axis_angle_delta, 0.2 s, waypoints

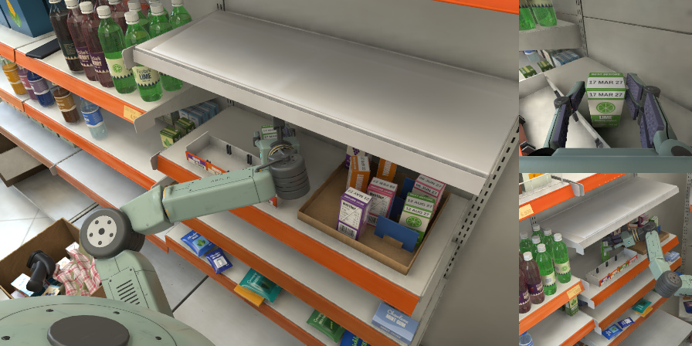R 823 -13 855, 90 33 -29, 34 -94 0, 62. Base. Camera 70 -172 1417, 72 19 -67, 22 -97 -4

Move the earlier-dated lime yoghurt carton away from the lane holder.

position: 0.2 0.1 -0.1; rotation: -0.35 -0.23 -0.91 0.1
base: 0.0 0.0 0.0
